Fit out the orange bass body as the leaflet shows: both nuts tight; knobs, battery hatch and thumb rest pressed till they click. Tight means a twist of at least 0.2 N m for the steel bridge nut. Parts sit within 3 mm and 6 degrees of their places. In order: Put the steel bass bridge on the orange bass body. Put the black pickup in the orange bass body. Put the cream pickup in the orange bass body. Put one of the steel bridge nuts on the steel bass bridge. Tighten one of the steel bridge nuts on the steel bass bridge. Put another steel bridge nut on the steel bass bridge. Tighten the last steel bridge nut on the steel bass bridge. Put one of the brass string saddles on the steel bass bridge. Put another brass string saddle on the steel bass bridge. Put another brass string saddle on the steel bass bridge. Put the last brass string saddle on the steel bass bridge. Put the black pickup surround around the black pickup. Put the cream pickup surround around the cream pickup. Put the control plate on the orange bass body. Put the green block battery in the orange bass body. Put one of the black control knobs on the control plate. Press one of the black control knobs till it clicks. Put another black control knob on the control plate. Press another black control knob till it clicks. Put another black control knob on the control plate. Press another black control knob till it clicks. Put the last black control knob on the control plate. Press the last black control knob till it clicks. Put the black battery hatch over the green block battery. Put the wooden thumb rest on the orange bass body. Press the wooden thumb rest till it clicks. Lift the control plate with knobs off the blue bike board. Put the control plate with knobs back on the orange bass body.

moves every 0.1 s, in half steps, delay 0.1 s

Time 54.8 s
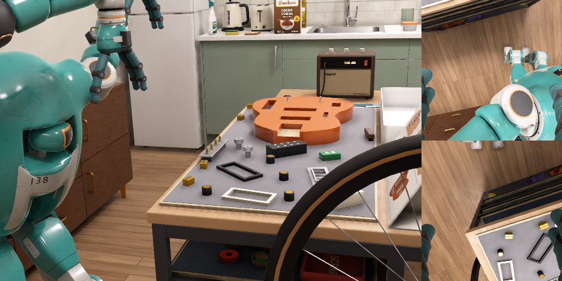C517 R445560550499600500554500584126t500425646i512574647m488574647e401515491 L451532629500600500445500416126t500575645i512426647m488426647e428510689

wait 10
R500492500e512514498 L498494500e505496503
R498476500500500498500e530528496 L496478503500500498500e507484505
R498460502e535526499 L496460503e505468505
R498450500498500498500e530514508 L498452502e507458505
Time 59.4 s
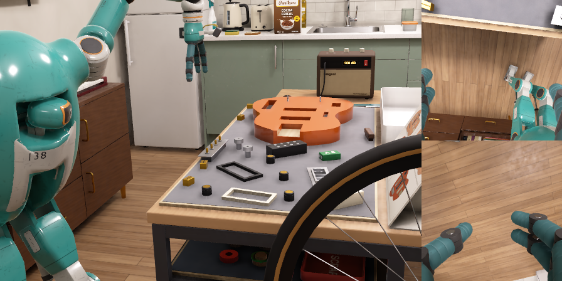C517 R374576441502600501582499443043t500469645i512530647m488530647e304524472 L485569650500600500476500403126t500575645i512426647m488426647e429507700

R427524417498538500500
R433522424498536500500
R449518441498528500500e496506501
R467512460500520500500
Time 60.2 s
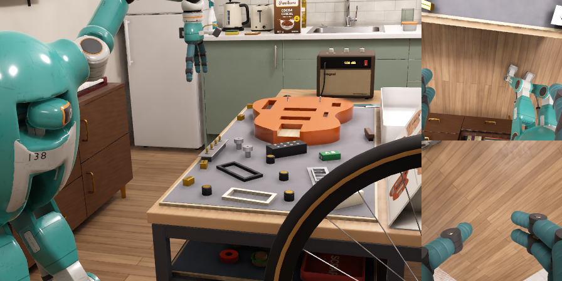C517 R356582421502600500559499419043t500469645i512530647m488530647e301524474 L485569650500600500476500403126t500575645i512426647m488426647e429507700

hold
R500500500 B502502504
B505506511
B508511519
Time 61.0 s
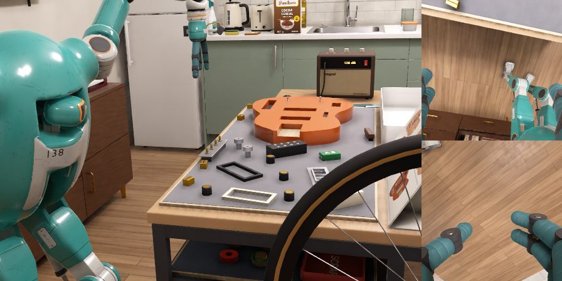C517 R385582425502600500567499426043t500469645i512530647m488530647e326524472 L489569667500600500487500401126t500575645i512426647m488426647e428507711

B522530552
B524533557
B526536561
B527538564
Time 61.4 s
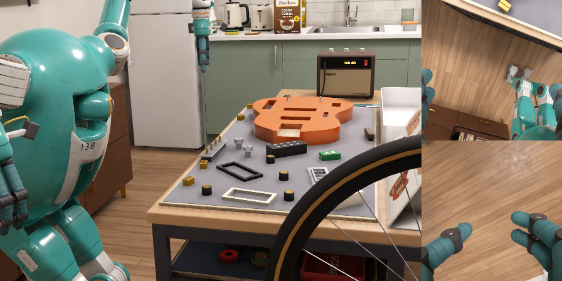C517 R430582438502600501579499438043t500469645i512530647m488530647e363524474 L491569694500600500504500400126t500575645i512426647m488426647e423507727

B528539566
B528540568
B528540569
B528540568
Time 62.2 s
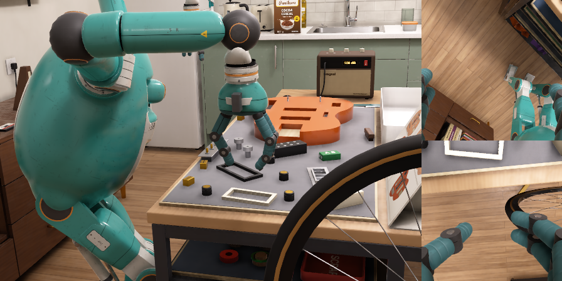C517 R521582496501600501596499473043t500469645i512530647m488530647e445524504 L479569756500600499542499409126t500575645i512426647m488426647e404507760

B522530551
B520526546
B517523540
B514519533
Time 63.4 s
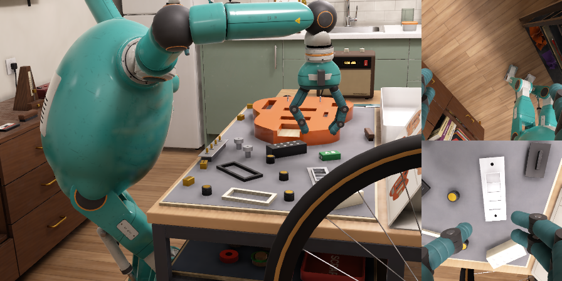C517 R556582536501600501600499493043t500469645i512530647m488530647e480524529 L463569783500600500559500419126t500575645i512426647m488426647e389507773

R502514508
R505532513498498498500
R508564517497498496500
R508588517497498496500
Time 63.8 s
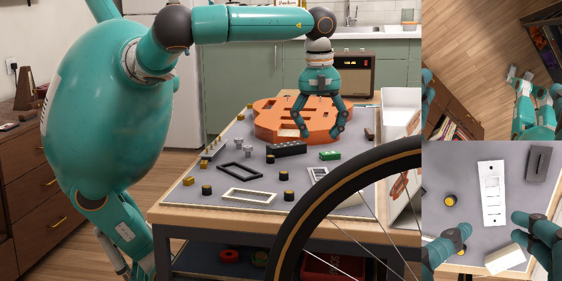C517 R557590539502600500600498494043t500469645i512530647m488530647e481525530 L463569783500600500559500419126t500575645i512426647m488426647e389507773

R504582511
R501560506
R500530502
R500510500
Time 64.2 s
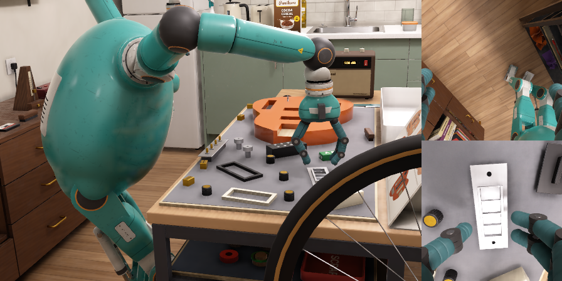C517 R557603541503600500600497495043t500469645i512530647m488530647e483525530 L463569783500600500559500419126t500575645i512426647m488426647e389507773

R500500500
hold
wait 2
R502512502t500502500i500498500m500498500
R505526503t500507499i500495499m500495499
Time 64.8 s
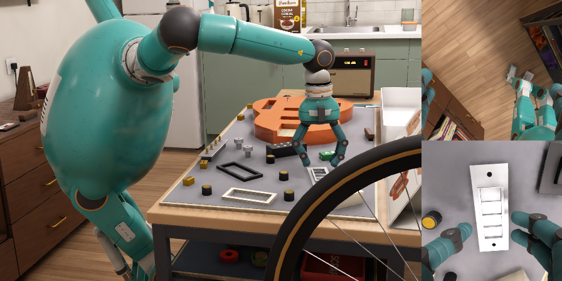C517 R557603541503600500600497495043t500469645i512530647m488530647e484525530 L463569784500600500559500419126t500575645i512426647m488426647e389507773

R503530504t500503500i500497500m500497500
R503526504t500499500i500501500m500501500
R500522502i500502500m500502500
R500518500
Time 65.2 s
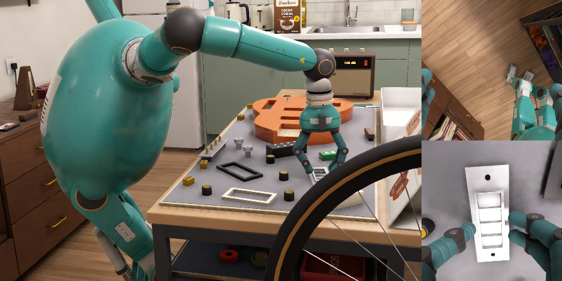C517 R558609541503600500600497495038t500472645i512527646m488527646e486526531 L463569784500600500559500419126t500575645i512426647m488426647e389507773

R500510500
hold
Ri500496500m500496500
hold
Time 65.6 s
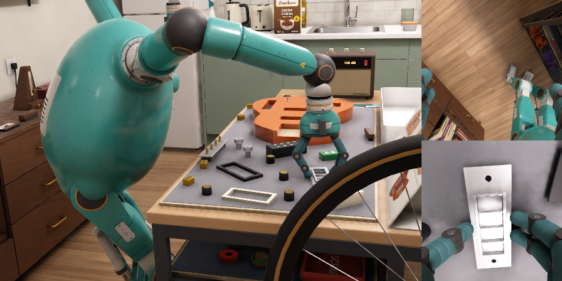C517 R558611541503600500600497495038t500470645i512526646m488526646e486527531 L463569784500600500559500419126t500575645i512426647m488426647e389507773

Ri500496500m500496500
Ri500495500m500495500
hold
Ri500495500m500495500
Ri500495500m500495500
Rt500500501i500495500m500495500
Ri500495500m500495500
Ri500495500m500495500
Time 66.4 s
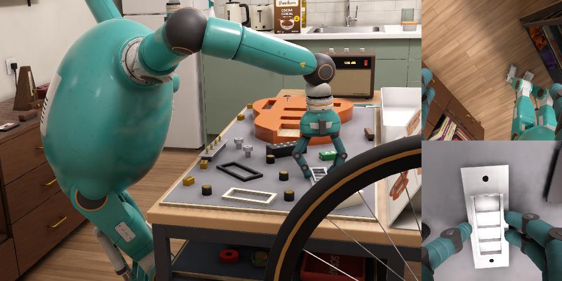C517 R558610541503600500600497495035t500468646i512521647m488521647e486526531 L463569784500600500559500419126t500575645i512426647m488426647e389507773

Rt500501500i500494500m500494500
Rt500503499i500499499m500499499
Rt500514496i500492497m500491497
Rt500525492i500484493m500484493
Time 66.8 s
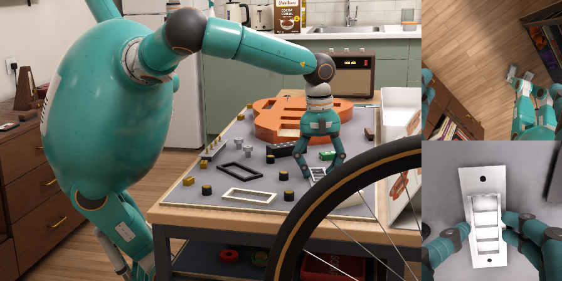C517 R558610541503600500600497495034t500467646i512519647m488519647e486526531 L463569784500600499559500419126t500575645i512426647m488426647e389507773

Rt500531488i500478490m500478490
Rt500529489
Ri500477490m500477490
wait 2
R500502498
hold
R500500500
hold
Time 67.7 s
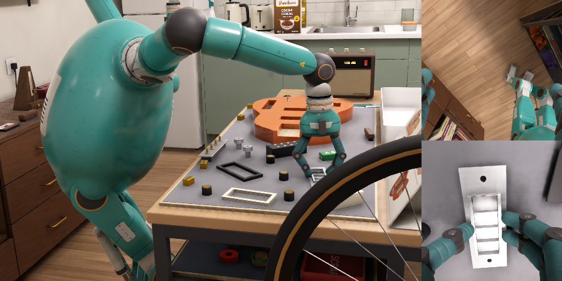C517 R558610541503600500600497495030t500472645i512519647m488519647e486526531 L463569783500600500559500419126t500575645i512426647m488426647e389507773

R500498500
R500494502
R500482512
R502468528500498500500
R505456562500492500500
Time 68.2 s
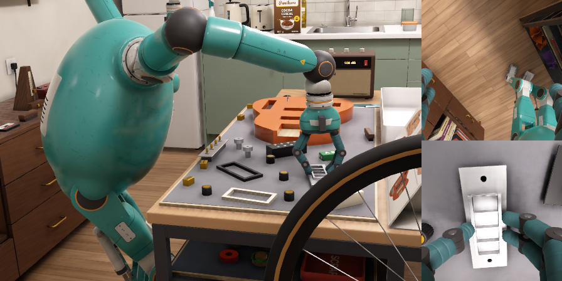C517 R558607544503600500600497495030t500472645i512519647m488519647e486526531 L463569783500600500559500419126t500575645i512426647m488426647e389507773

R507450594500484500500
R508452617500474500500
R510460625500464500500
R510468627500458500500
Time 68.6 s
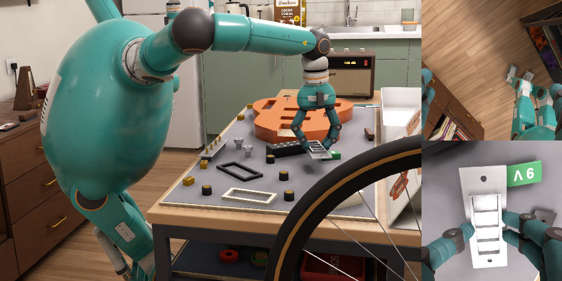C517 R560597567503600500599497513030t500472645i512519647m488519647e492527533 L463569784500600500559500419126t500575645i512426647m488426647e389507773

R511472629502454500500
R511474631502452500500e571508538
R511476631500450500500e580508549
R511478631500450500500e582508559
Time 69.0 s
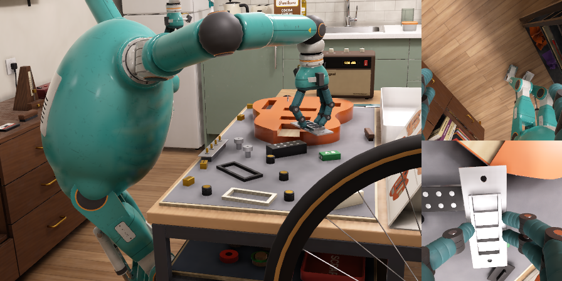C517 R563592595504600501588496547030t500472645i512519647m488519647e508529541 L463569783500600500559500419126t500575645i512426647m488426647e389507773

R511486629500450502500e581510567
R511486629502452500500
R511486631502452500500
R511488631500454500500
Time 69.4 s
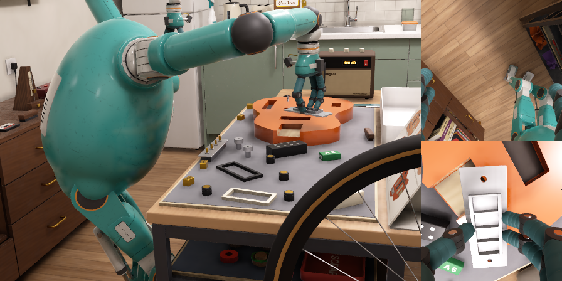C517 R565589623502600503566496575030t500472645i512519647m488519647e525532557 L463569783500600500559500419126t500575645i512426647m488426647e389507773

R511490632500456500500
R513494630502460500500e555506609
R513496630502462500500e544500611
R513500630500468498500
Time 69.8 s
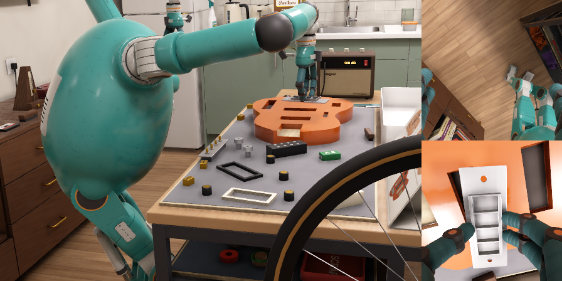C517 R567588651501600504539496592030t500472645i512519647m488519647e537533580 L464569783500600500559500419126t500575645i512426647m488426647e389507773

R513504630500476498500
R514510626502486500500
R516514615502494500500
R512518587
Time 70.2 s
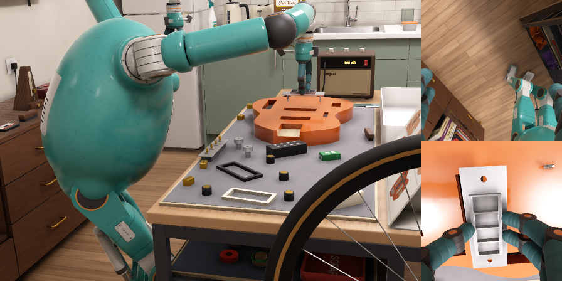C517 R570590678500600504528496596030t500472645i512519647m488519647e542536607 L464569784500600500559500419126t500575645i512426647m488426647e389507773

R510516555
R507510525e497500525
hold
hold
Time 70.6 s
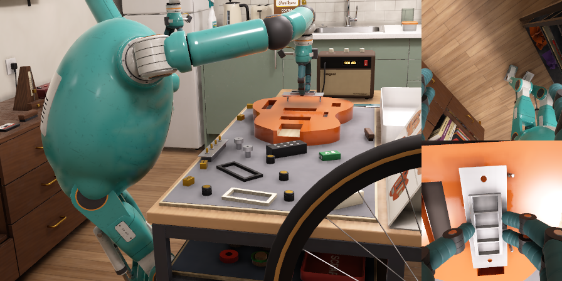C517 R572593686501600504528496596030t500472645i512519647m488519647e541537615 L463569784500600500559500419126t500575645i512426647m488426647e389507773

hold
R500498500
R501500504
R502500510t500527490i500476489m500476489
R502500512
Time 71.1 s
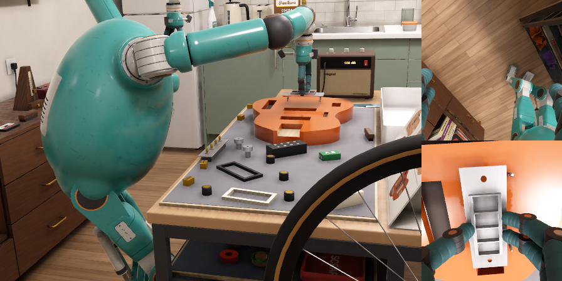C517 R572593686501600504528496596030t500472645i512519647m488519647e541537616 L463569784500600500559500419126t500575645i512426647m488426647e389507773

R502500512
R502500510
R502502510
R502502512
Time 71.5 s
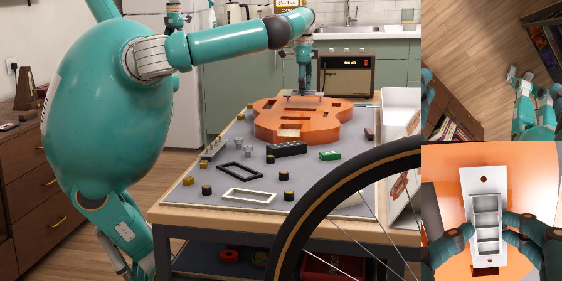C517 R572593689501600504528496596030t500472645i512519647m488519647e541538619 L463569784500600500559500419126t500575645i512426647m488426647e389507773

R502500512500500498500
R502500510
R502500510
R502502512
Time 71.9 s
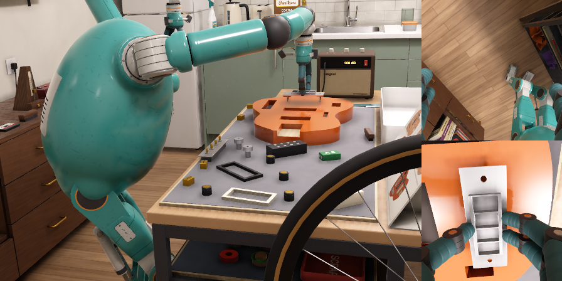C517 R573594691502600504528496596030t500472645i512519647m488519647e540538621 L463569784500600500559500419126t500575645i512426647m488426647e389507773

R502500512
R502500512
R502502510
R501504506
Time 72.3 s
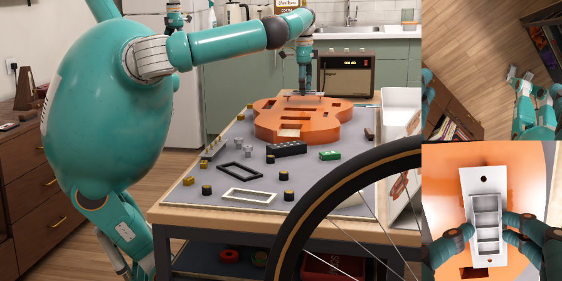C517 R574594693501600504528496596030t500472645i512519647m488519647e540539624 L463569784500600500559500419126t500575645i512426647m488426647e389507773

R500508502
R500510500
R500512500
R500510500
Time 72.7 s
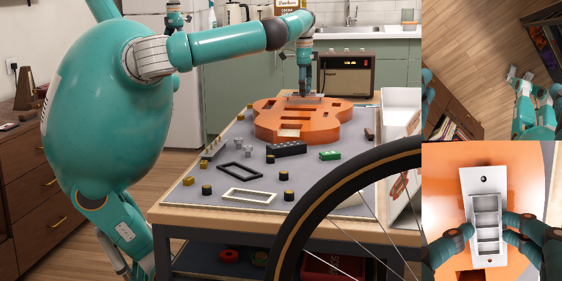C517 R574596694501600504528496596030t500472645i512519647m488519647e540540625 L463569783500600500559500419126t500575645i512426647m488426647e389507773

R500510500
R500510500
R500510500
R500510500
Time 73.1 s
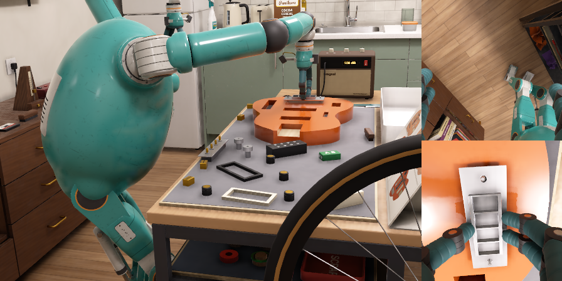C517 R574599694501600504528496596030t500472645i512519647m488519647e540541624 L463569784500600500559500419126t500575645i512426647m488426647e389507773

R498508500
hold
R500500498
hold
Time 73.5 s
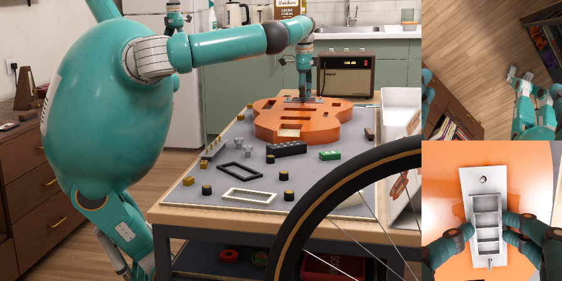C517 R574600694501600504528496596030t500472645i512519647m488519647e540542624 L463569784500600500559500419126t500575645i512426647m488426647e389507773

hold
Rt500516495i500485494m500485494
R500500500t500503499i500497499m500497499
Rt500499500i500501500m500501500
Rt500497500i500503500m500503500
Rt500496500i500504500m500504500
Rt500495500i500507500m500507500
Rt500494501i500508500m500508500
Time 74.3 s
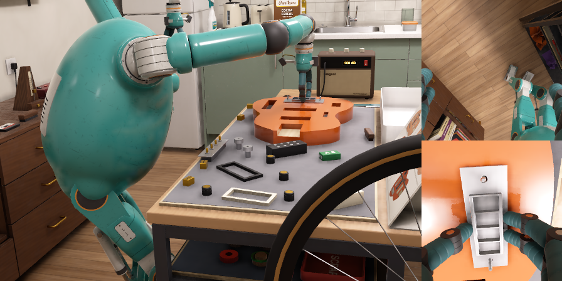C517 R574600694501600504528496596037t500469644i512522647m488522647e540542624 L463569783500600500559500419126t500575645i512426647m488426647e389507773

Rt500496501
Rt500500501
Rt500503500
Rt500505500
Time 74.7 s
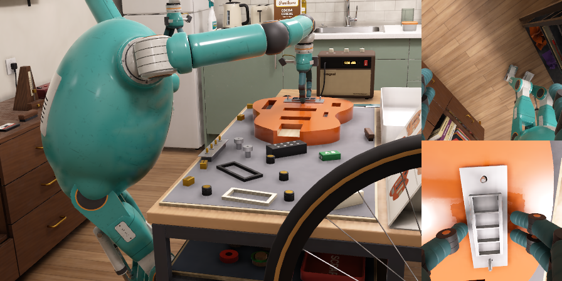C517 R574600694502600504528496596047t500465645i512529647m488529647e540542624 L463569783500600500559500419126t500575645i512426647m488426647e389507773

R500498500
R500492498t500501500i500502500m500502500
R499474494
R493462475500498500500t500498500i500503500m500503500
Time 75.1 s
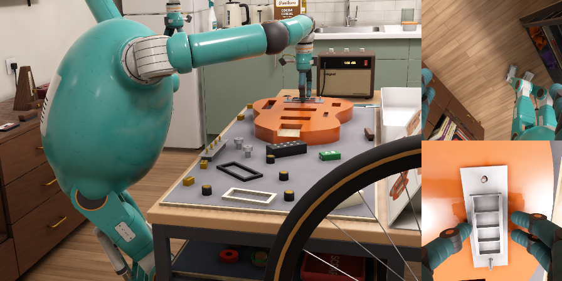C517 R574599694501600504528496596045t500468645i512530647m488530647e540541624 L463569784500600500559500419126t500575645i512426647m488426647e389507773

R483464436500494500500t500498500e510472422
R475474399500490500500e513478385
R469482380500484502500e505486368
R466490376500478502500e493490369
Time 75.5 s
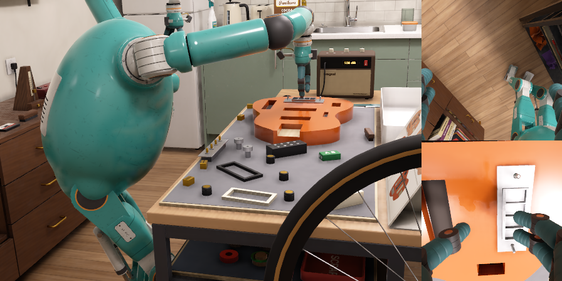C517 R570592678502600504523496597049t500466645i512532647m488532647e542537602 L463569784500600499559500419126t500575645i512426647m488426647e389507773

R466494376500474500500e482488373
R466500376498472500500
R466504376498470502500
R468502378498470502500
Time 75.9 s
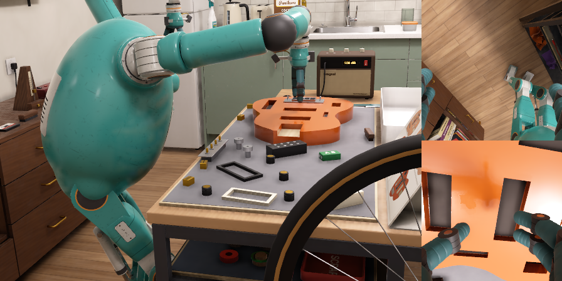C517 R563591655501600504506495600049t500466645i512533647m488533647e538535581 L463569784500600499559499419126t500575645i512426647m488426647e389507773

R468504378498472502500
R466506378498472500500
R466508378498474500500
R466512378498476502500
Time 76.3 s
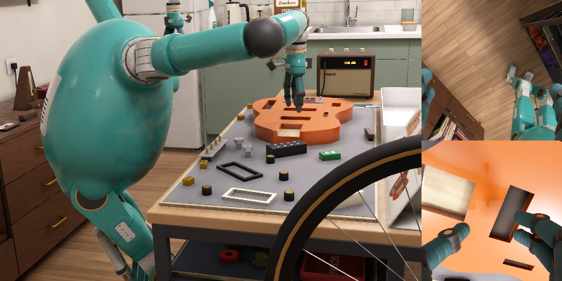C517 R555592626500600504482496598049t500466645i512533647m488533647e522534552 L463569784500600499559499419126t500575645i512426647m488426647e389507773

R466514378500476502500
R467518380500480500500
R470522388498488500500
R474526405498494500500
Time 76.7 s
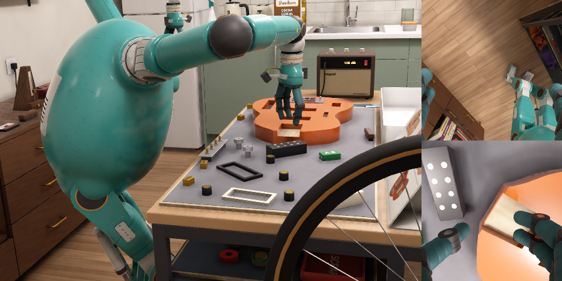C517 R548595600499600505467495594049t500466645i512533647m488533647e501529536 L463569783500600499559499419126t500575645i512426647m488426647e389507773

R483528436
R491524465
R497514486
hold
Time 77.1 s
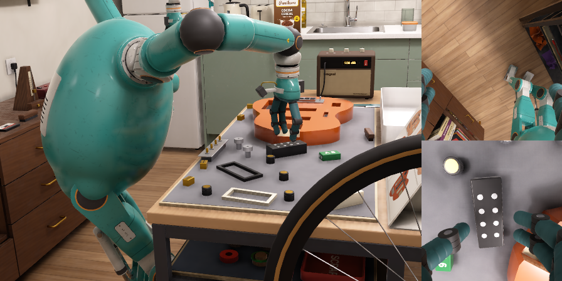C517 R545601588499600504466496594049t500466645i512533647m488533647e493527533 L463569783500600500559500419126t500575645i512426647m488426647e389507773

hold
R500512502500498502500t500502500i500498500m500498500
R500526502500496502500t500505499i500496499m500496499
R498532502t500502500i500498500m500498500
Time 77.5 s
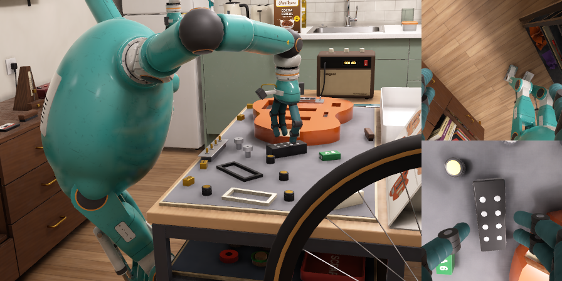C517 R545602588498600504465495593048t500467645i512532647m488532647e494528533 L463569784500600500559500419126t500575645i512426647m488426647e389507773

R498528500
R500516500
hold
hold
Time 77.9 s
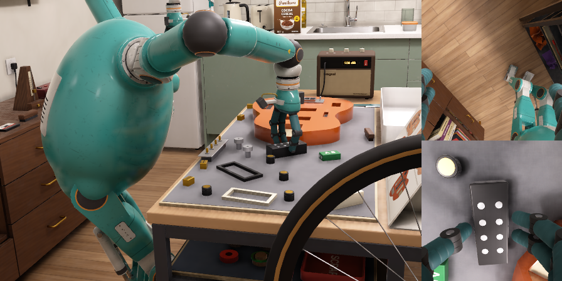C517 R545607588498600504464495593045t500468645i512531647m488531647e495528534 L463569784500600500559500419126t500575645i512426647m488426647e389507773

Rt500504500i500495500m500495500
Rt500505500i500494500m500494500
Rt500505500m500494500
Rt500505500i500494500m500494500
Rt500499500i500494500m500498500
Rt500511496i500491497m500491497
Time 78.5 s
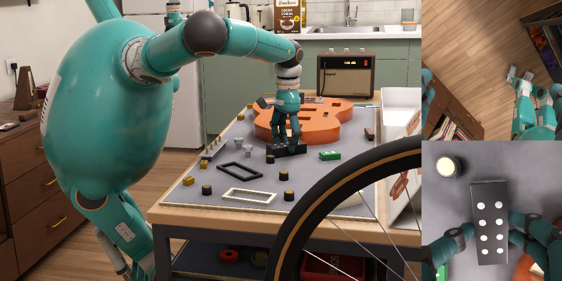C517 R545607588498600504464495593035t500472646i512525647m488525647e495528534 L463569784500600500559500419126t500575645i512426647m488426647e389507773

Rt500523491i500483494m500482494
Rt500533485i500477490m500476490
hold
Ri500476491m500476491
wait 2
R501478504
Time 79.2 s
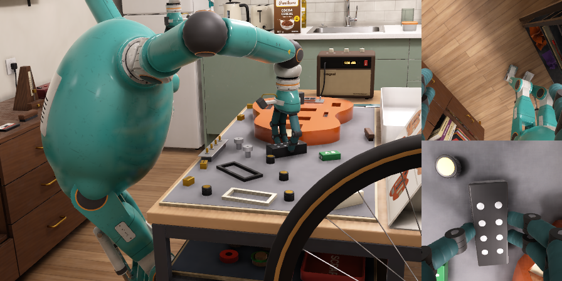C517 R545607588498600504464495593031t500475645i512523646m488523646e495528534 L463569783500600500559500419126t500575645i512426647m488426647e389507773

R502452510
R506428527500502500500
R511414551500504500500
R516420578500512500500
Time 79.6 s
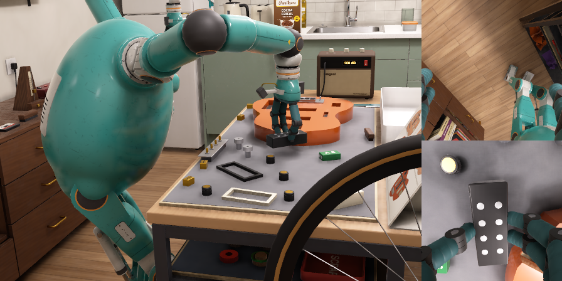C517 R545596592498600504465495594031t500475645i512523646m488523646e498528535 L463569783500600500559500419126t500575645i512426647m488426647e389507773

R520436598502520502500e580506549
R523456612503526504500
R527468617504530501500
R525486619504532501500
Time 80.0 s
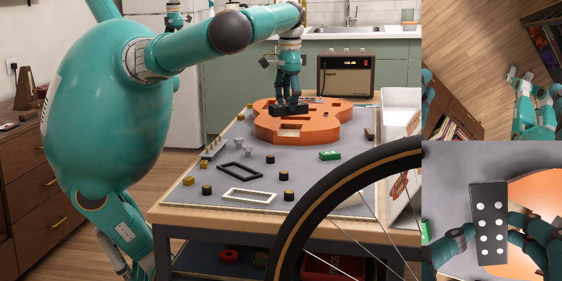C517 R550584614497600506480494598031t500475645i512523646m488523646e516530547 L463569783500600500559500419126t500575645i512426647m488426647e389507773

R527498619504534501500
R527508621506536501500e567506588
R527514619506536501500
R527518617506534501500
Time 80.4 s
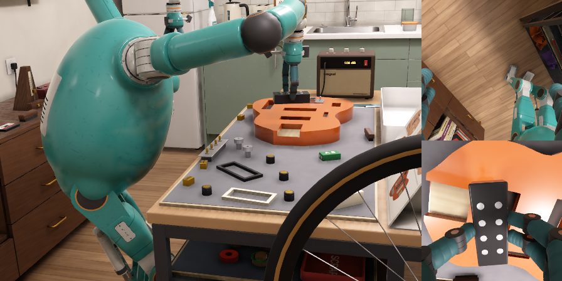C517 R556584639498600509505491599031t500475645i512523646m488523646e531532567 L464569783500600500559500419126t500575645i512426647m488426647e389507773

R528526617504530501500
R529530610504524499500
R528534596504516499500
R523532563504508499500
